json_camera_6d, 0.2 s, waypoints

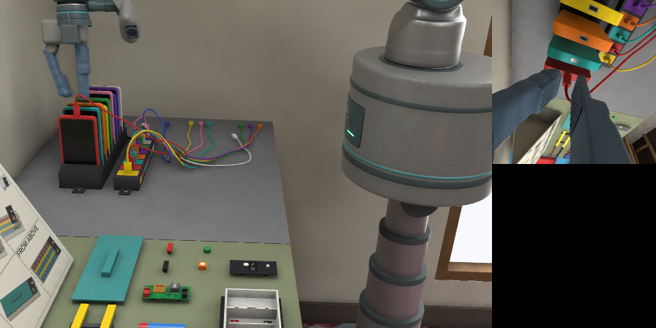R -337 -142 1130, 4 98 19, 100 -5 5, 18. Base. Camera 539, 4 -91 -40
{"arm": {"position": [-0.337, -0.142, 1.130], "rotation": [-0.054, -0.184, 0.981, 0.998, -0.046, 0.046], "gripper": 0.018}, "base": [0.000, 0.000, 0.000]}

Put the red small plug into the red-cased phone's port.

{"arm": {"position": [-0.320, -0.174, 1.136], "rotation": [-0.054, -0.215, 0.975, 0.998, -0.042, 0.046], "gripper": 0.018}, "base": [0.000, 0.000, 0.000]}
